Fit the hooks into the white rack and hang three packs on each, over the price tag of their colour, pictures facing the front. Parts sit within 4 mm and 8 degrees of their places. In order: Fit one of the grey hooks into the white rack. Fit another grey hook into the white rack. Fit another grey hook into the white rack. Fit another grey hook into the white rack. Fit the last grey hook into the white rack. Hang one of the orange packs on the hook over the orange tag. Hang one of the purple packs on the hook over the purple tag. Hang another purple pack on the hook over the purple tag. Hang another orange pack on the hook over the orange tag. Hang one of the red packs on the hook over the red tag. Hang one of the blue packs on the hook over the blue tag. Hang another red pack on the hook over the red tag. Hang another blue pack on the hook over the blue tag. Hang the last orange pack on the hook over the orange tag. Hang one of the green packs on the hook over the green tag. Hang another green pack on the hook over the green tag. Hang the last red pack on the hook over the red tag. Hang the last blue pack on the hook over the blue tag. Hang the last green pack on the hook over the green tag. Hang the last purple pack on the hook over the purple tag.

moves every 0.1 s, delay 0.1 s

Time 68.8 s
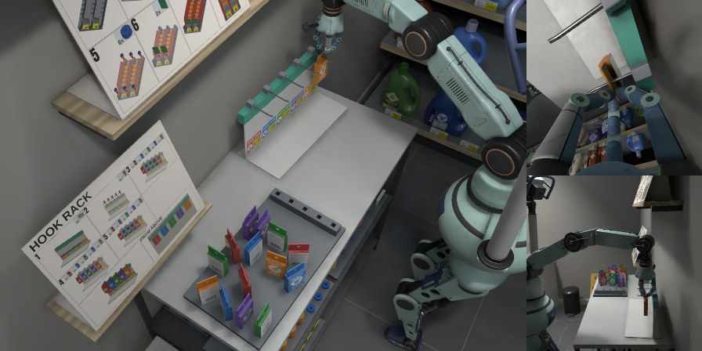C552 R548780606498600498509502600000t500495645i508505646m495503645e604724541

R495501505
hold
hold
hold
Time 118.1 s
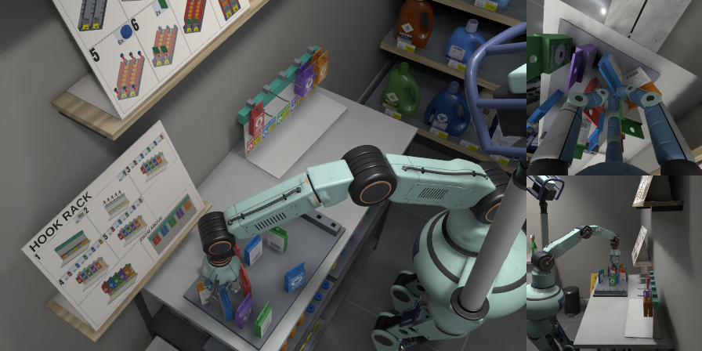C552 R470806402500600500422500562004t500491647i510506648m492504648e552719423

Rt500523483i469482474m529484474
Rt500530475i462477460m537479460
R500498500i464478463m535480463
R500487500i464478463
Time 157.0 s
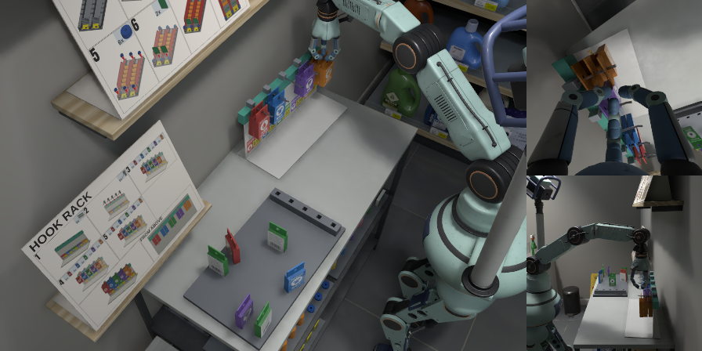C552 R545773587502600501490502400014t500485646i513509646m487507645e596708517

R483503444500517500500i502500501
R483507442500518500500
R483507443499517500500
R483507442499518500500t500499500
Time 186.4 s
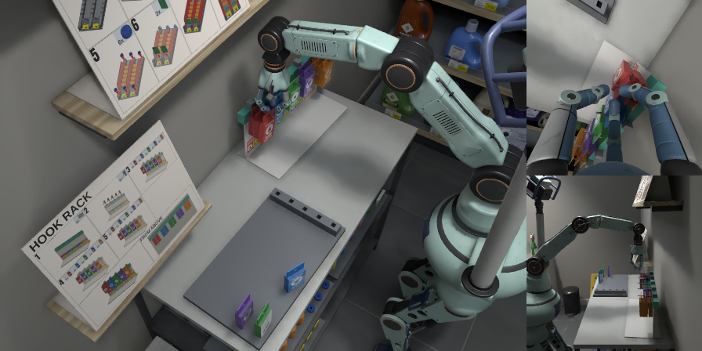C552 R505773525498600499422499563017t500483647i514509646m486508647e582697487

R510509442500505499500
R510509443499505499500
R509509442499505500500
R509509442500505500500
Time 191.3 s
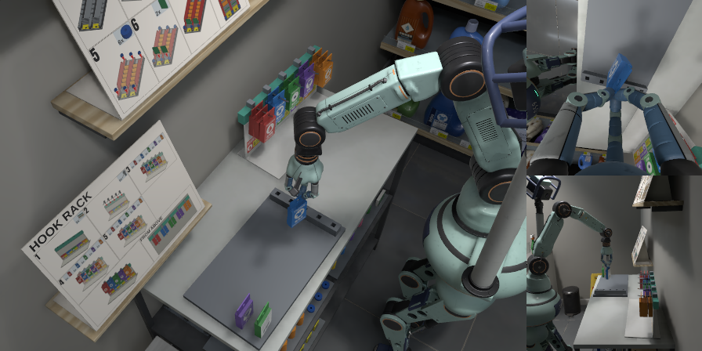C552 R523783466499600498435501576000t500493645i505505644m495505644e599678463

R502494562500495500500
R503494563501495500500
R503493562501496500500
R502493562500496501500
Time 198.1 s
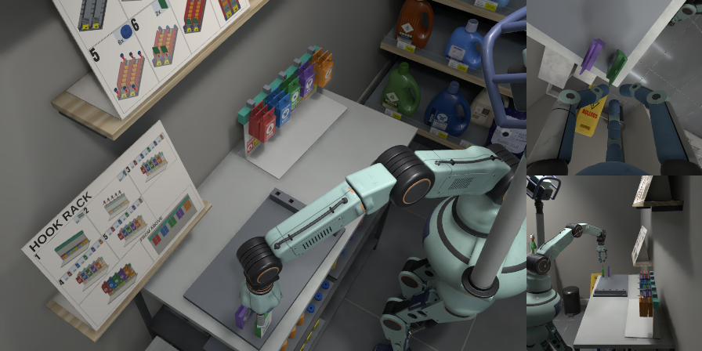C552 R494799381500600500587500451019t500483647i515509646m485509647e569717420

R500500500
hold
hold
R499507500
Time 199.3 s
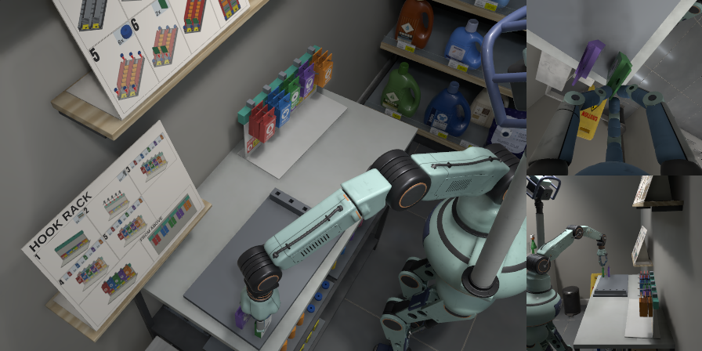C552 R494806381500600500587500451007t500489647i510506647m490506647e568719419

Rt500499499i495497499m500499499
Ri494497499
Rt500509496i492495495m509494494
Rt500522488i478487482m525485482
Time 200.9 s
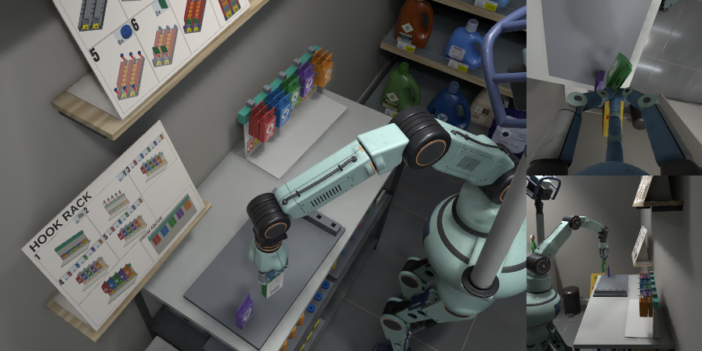C552 R500787407500600500554500416000t500492646i505504645m495504645e579695438

R515495563501533499500
R515495562501533499500
R515495562501533499500
R515495562501533499500
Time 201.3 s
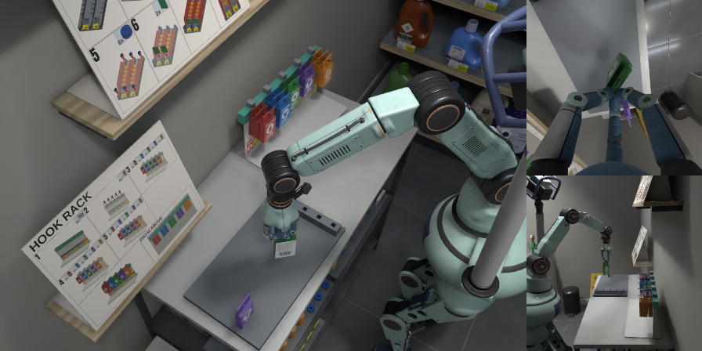C552 R507785435501600500507500400000t500492646i505504645m495504645e586686451

R515495561501532499500
R515495562501533499500
R515495562500533499500
R516495563500533499500
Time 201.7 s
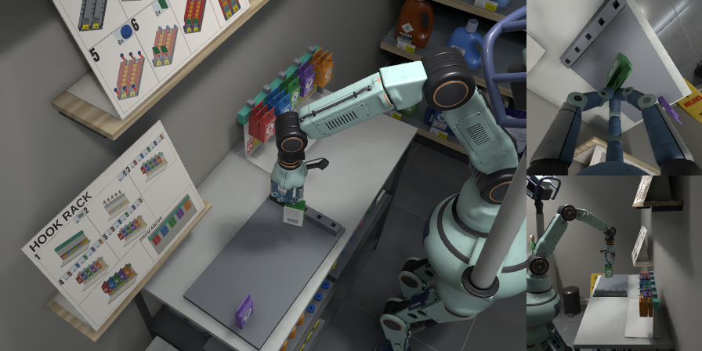C552 R514782461501600499458500409000t500492646i505504645m495504645e593682462

R516495563501533499500
R515495562501532499500
R515495562500532499500
R515495562500533499500
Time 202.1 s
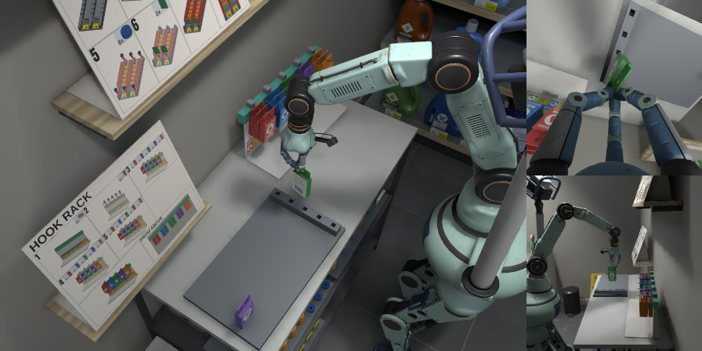C552 R522780489501600498420500440000t500492646i505504645m495504645e597680471

R515495562501533499500
R515495562501532499500
R515495562500532500500
R515496563500533500500
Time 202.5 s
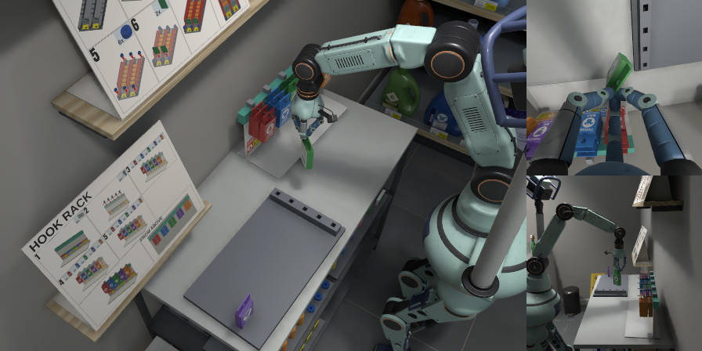C552 R529778516501600497401500486000t500492646i505504645m495504645e599682481

R515496562500533499500
R515496561501532499500
R514496561501531500500
R511497558500529500500
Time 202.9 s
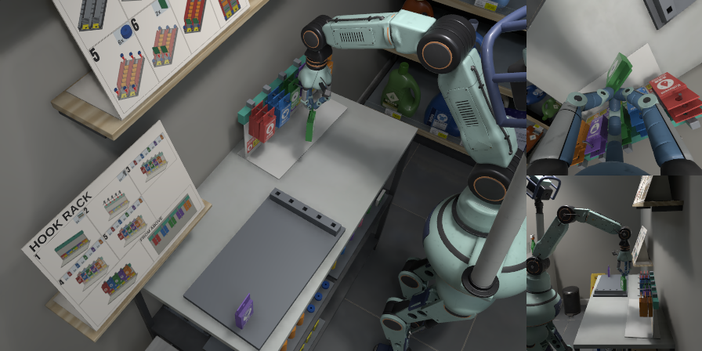C552 R535776543500600496406501535000t500492646i505504645m495504645e599687494

R506500552500525500500
R497504537501516500500
R490507522501506500500
R492505509
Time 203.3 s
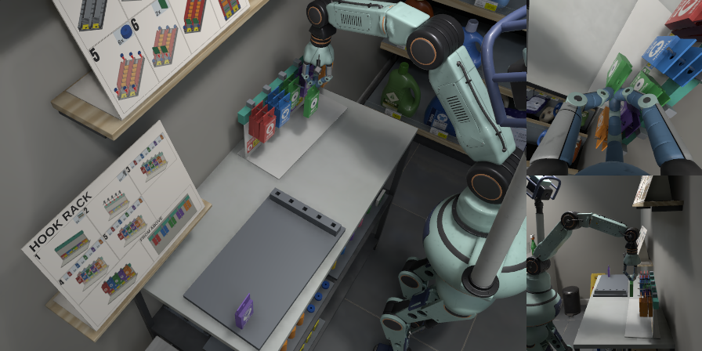C552 R537777563498600496421501562000t500492646i505504645m495504645e595696504

R497502502501500500500
hold
hold
R497504502501500500500
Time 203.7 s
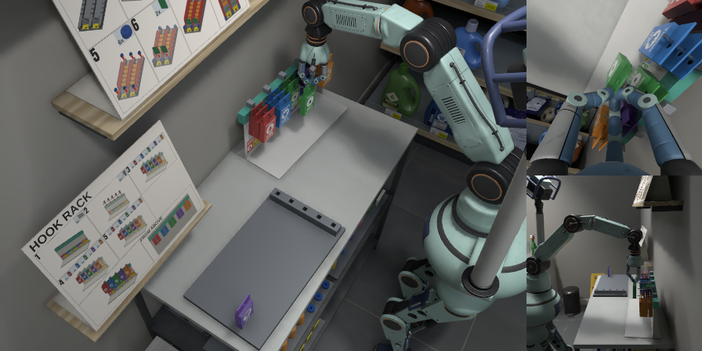C552 R535778564499600497422501562000t500492646i505504645m495504645e595697504

R494507504502500500500
R493505506502500501500
R493502506
R492501506
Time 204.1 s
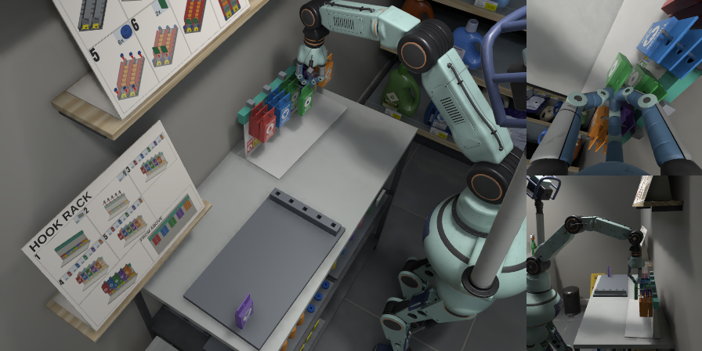C552 R533780566498600499422499562000t500492646i505504645m495504645e593700506

R491502507
R491502508
R492502508
R495502505
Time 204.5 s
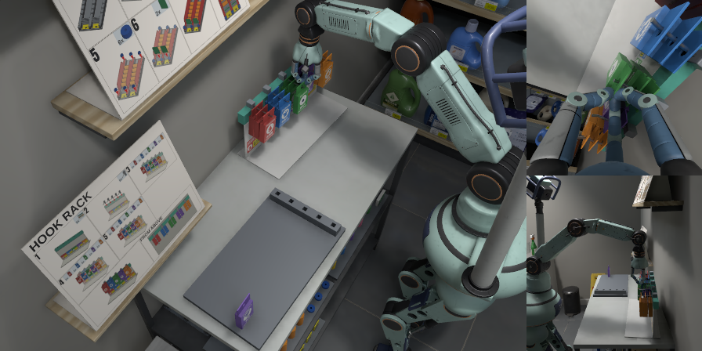C552 R529781569498600499422499562000t500492646i505504645m495504645e590705509

hold
hold
hold
Rt500517490i480488484m521487484
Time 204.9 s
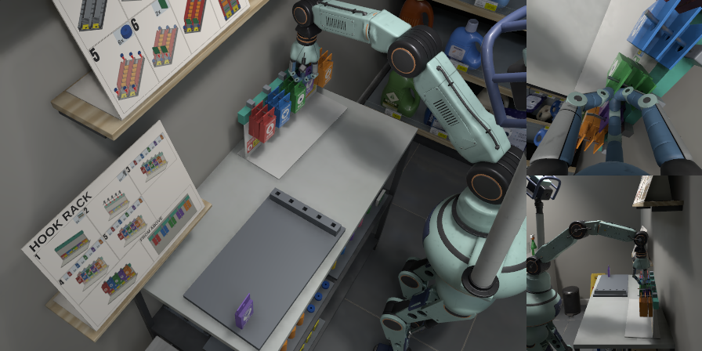C552 R528781570498600499422499562000t500492646i505504645m495504645e590706509

Rt500501500i499500500m501500500
Rt500498500i502501500m498501500
Rt500496500i503502500m497502500
Ri502501499
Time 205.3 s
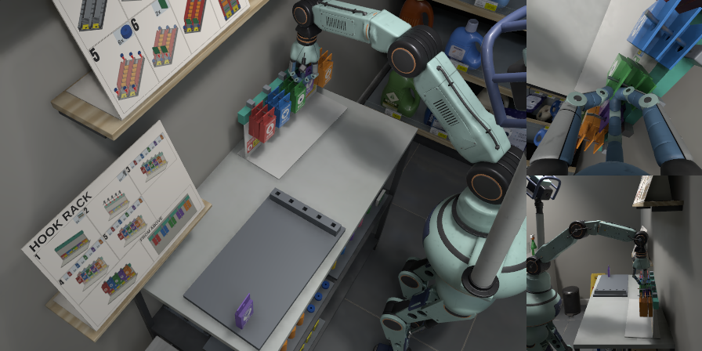C552 R528781570498600499422499562003t500489647i507506646m493506646e590706509

hold
Ri502501500m498501500
Ri503501500m497501500
R500494500
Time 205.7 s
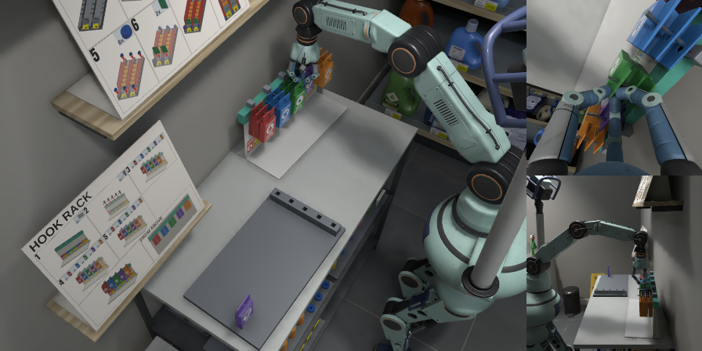C552 R528781570498600499422499562008t500487646i509507646m491507646e590706509

R500482500i503500501m497500501
R498477490t500496500i505502501m495502501
R494481473500499499500
R489490456
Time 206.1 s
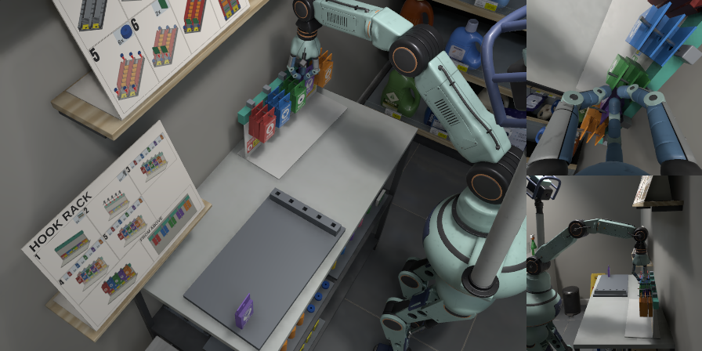C552 R528774567498600499422499562014t500485646i513508646m487508647e590702505

R487499446
R486505442500499500500
R486506441
R486506440
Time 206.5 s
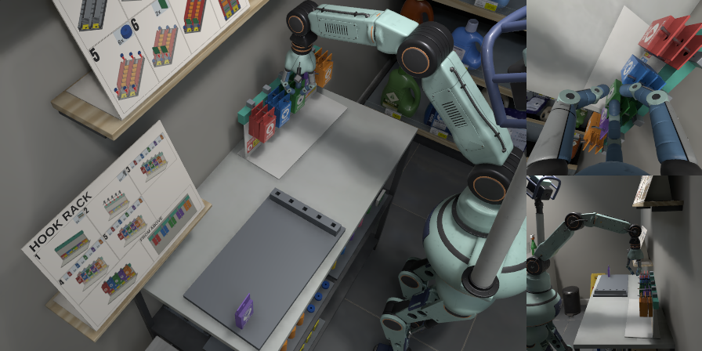C552 R522774544498600500421499561019t500483646i515509647m485509647e591692492

R486506440499499500500
R486507441
R486507440500499499500
R486506441
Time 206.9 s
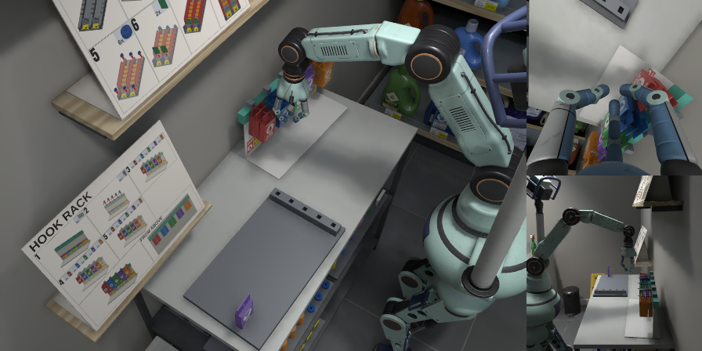C552 R515777518499600500420499560019t500483646i515509647m485509647e590687480

R485506440499499500500
R486507441
R486507441499499500500
R486506441
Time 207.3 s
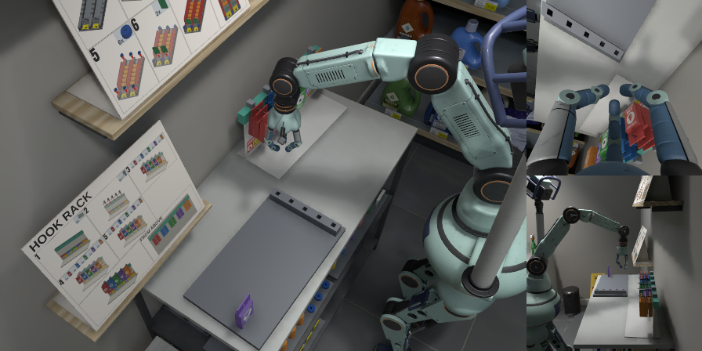C552 R509780492499600500419499559019t500483646i515509647m485509647e588686470

R485506440500499500500
R486506441
R486507441499499500500
R486507441499499500500
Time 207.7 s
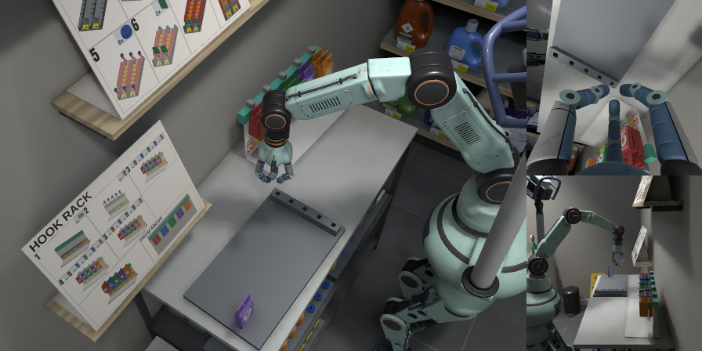C552 R502782466499600500419499558019t500483646i515509647m485509647e583689460

R486506440
R486506441500499500500
R485507441
R485507440499499500500
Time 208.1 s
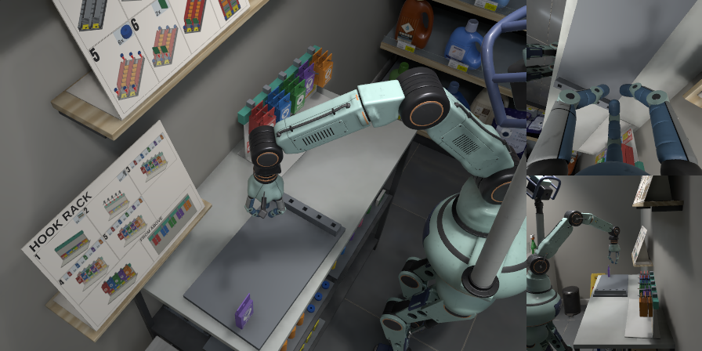C552 R496785440500600501418500557019t500483646i515509647m485509647e576696449

R486507441
R486507441499499501500
R486507440
R487510444500499500500
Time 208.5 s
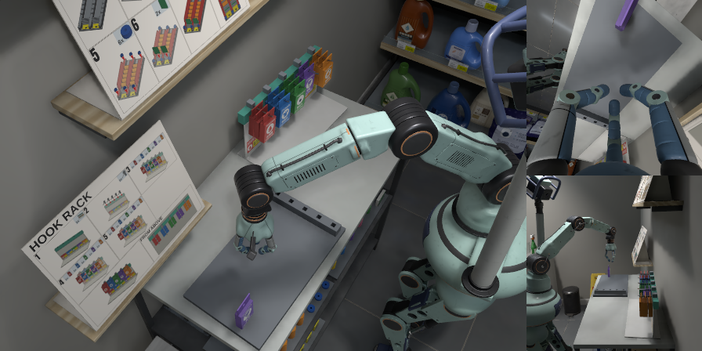C552 R489788413500600500417500556019t500483646i515509647m485509647e570707435

R488516452500499500500
R492520468
R496523486
R499518497
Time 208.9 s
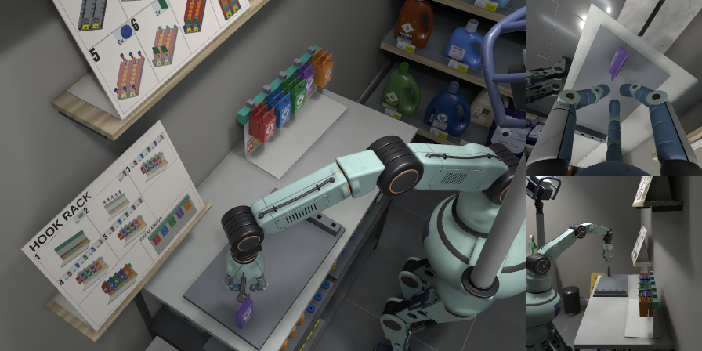C552 R485795396500600501417500555019t500483646i515509647m485509647e565720427

R500508500
hold
hold
R499508501500498500500
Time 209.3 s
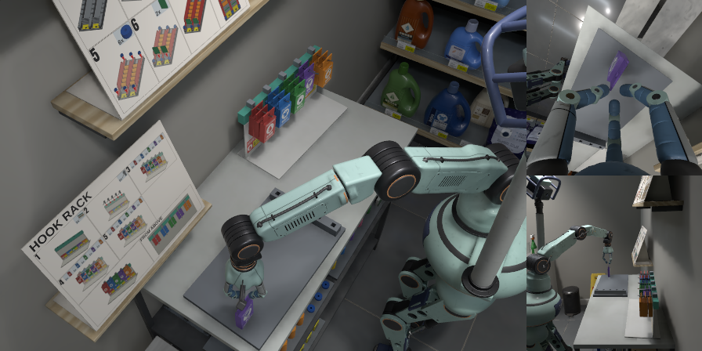C552 R485799395500600500417500555019t500483646i515509647m485509647e565720427

R499515502
R499517502500499500500
R499514501t500504500i496497500m505497500
R500508500
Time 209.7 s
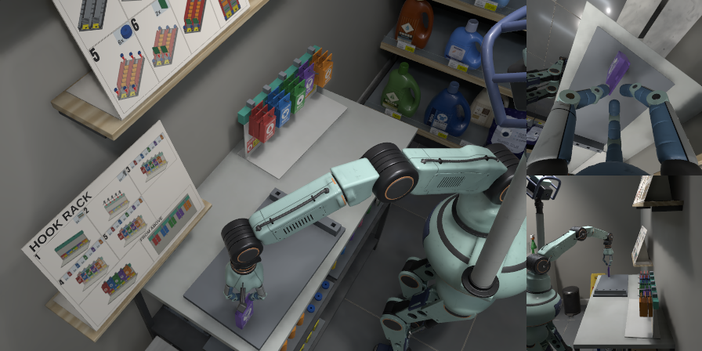C552 R484805396500600500415500553019t500483646i515509647m485509647e563723427

Rt500504501i496497500
R500500500t500504500i495497499m505497499
Rt500505500i495497500m505497500
Rt500506500m505497500
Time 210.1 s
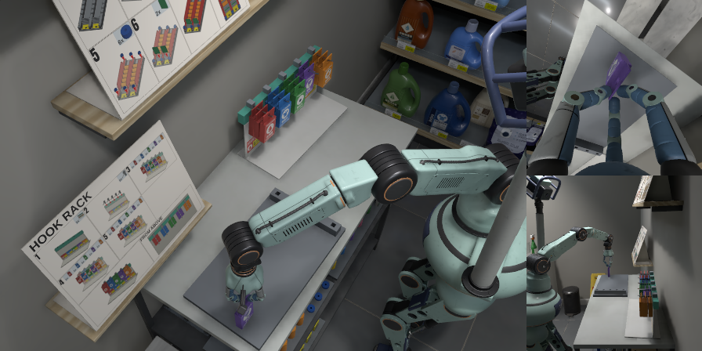C552 R484806396500600500415500553007t500488647i510506647m491506647e563723427

Rt500500499i496497500m500499500
Rt500502499i498498499m502498499
Rt500515492i483489488m517489488
Rt500527483i471483474m531482473
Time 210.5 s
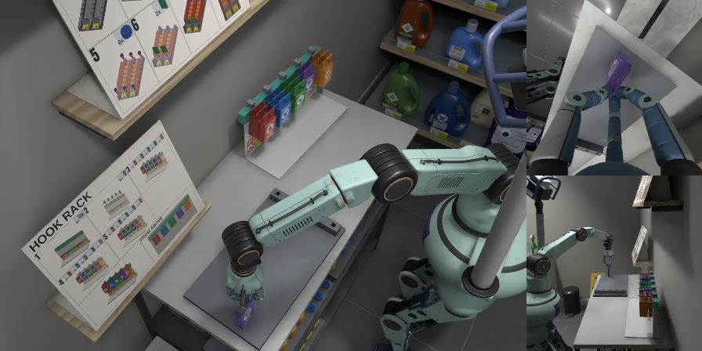C552 R484806396500600500415500553003t500489647i507505647m492505647e563723427

R500498500t500534474i464478461m537478460
R500488500t500532475
R500475501t500531476m535478462
R503462508
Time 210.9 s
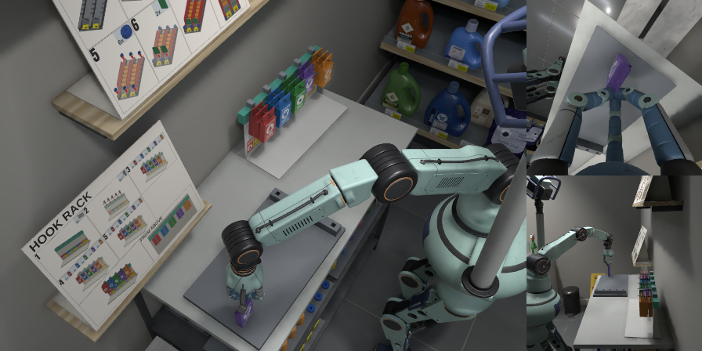C552 R484803396500600500415500553000t500492646i505504646m496505645e564721427

R507457518
R513468536
R519484551499501500500
R522493558
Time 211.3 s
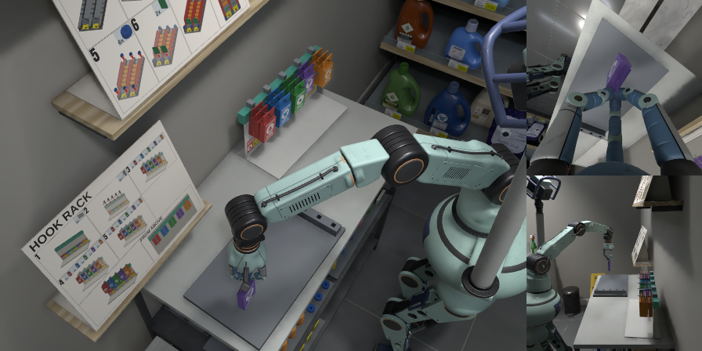C552 R489788407499600500415499553000t500492646i505504646m496504645e571705436

R522495559500501499500
R521495558500501499500
R521495559
R522495559500501500500
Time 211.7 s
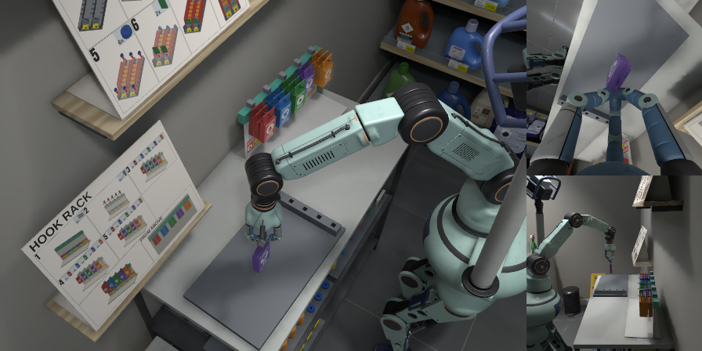C552 R498786433499600498416500555000t500492646i505504646m496504645e580692450

R522495559
R521495558501501499500
R521496558501501499500
R521496558500502500500
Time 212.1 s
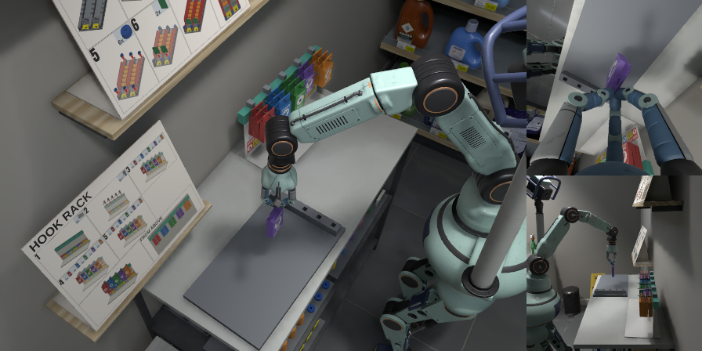C552 R508784458499600498417500556000t500492646i505504646m496504645e589684460

R521495559
R521495558
R521496558500501499500
R521496558
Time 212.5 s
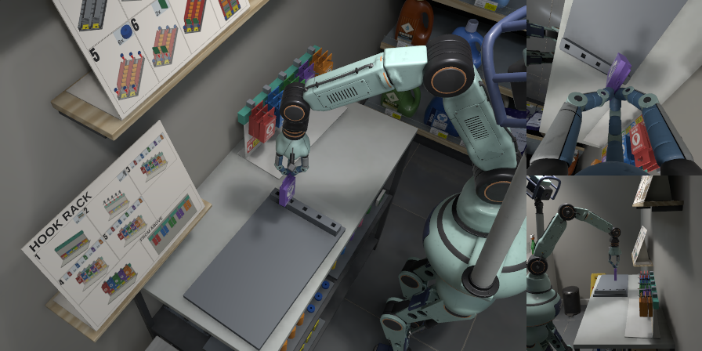C552 R518782484499600498418500557000t500492646i505504646m496504645e596681470

R521496558501501500500
R521495558501501500500
R521495559
R520496559500501500500
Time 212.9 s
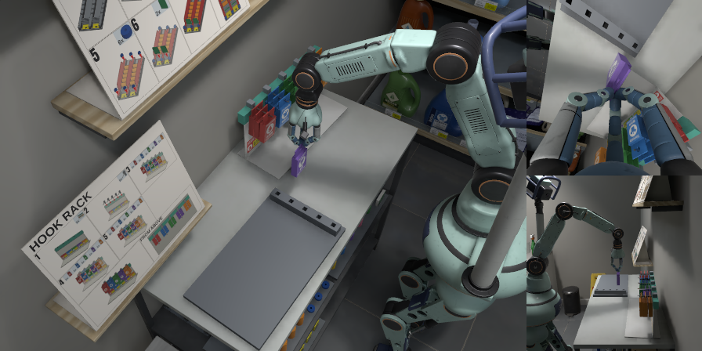C552 R527780510499600497419500559000t500492646i505504646m496504645e600680478

R520496558500502500500
R521496558
R522496558
R521496559501501500500
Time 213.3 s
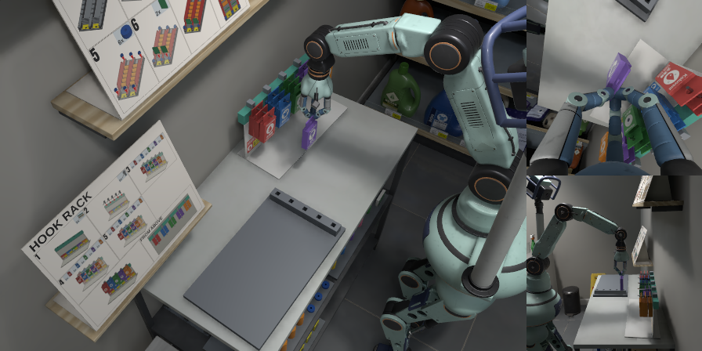C552 R537778535498600497420501560000t500492646i505504646m496504645e601683489

R521496559
R521496559500501500500
R520496558500501500500
R516498555
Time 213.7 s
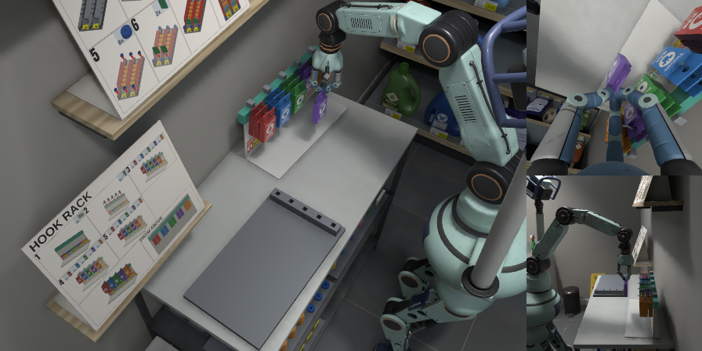C552 R546776560498600496421501561000t500492646i505504646m496505645e602690502

R510500549501501500500
R499505535
R491508521
R492505509
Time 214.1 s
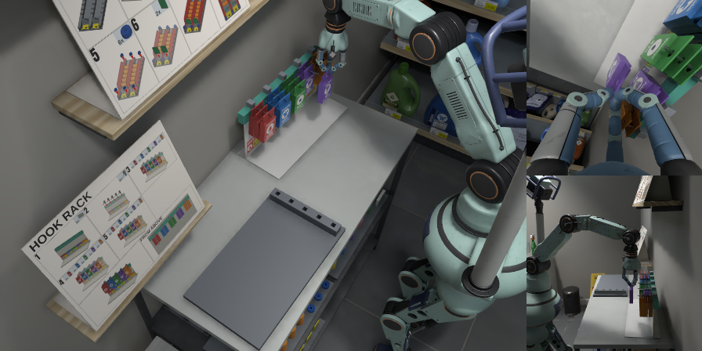C552 R549777579498600496421501562000t500492646i505504646m496505645e600700512

R497501502
hold
hold
R498504502501503500500
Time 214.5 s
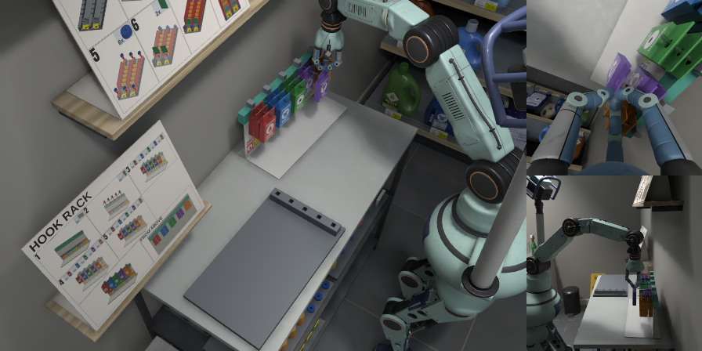C552 R548778580498600497421500562000t500492646i505504646m496505645e599701513

R495508504502505500500
R494506505
R493502506501501500500
R492501507
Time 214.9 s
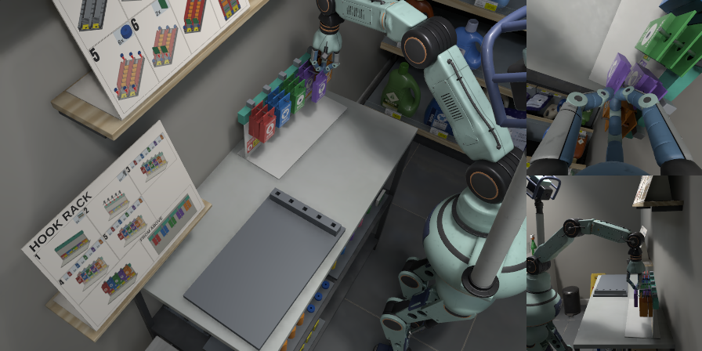C552 R546780582498600499424499565000t500492646i505504646m496505645e597704514

R490502508
R490503508
R492503508
R496502505
